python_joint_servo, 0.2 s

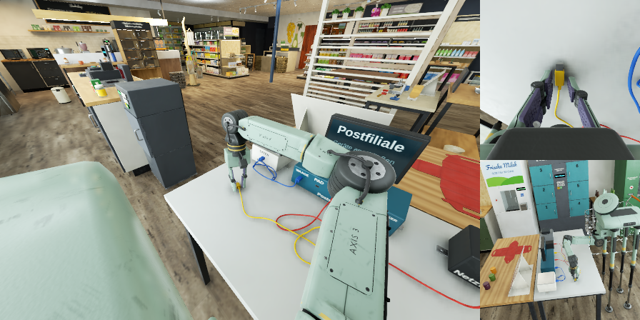R joints -7 106 -88 89 -69 99 -146, 541 408 24, -7 -13 -99, 89 -46 -1, 27. Torso joints 578. Base. Camera 217 63 475, 57 59 -58, 72 -69 0
arm.servo_j([-0.127, 1.842, -1.539, 1.546, -1.213, 1.727, -2.540])
arm.gripper.move(0.027)
torso.move(0.578)
base.move(0.000, 0.000, 0.000)

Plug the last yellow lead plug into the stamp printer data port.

arm.servo_j([-0.126, 1.841, -1.541, 1.553, -1.217, 1.724, -2.537])
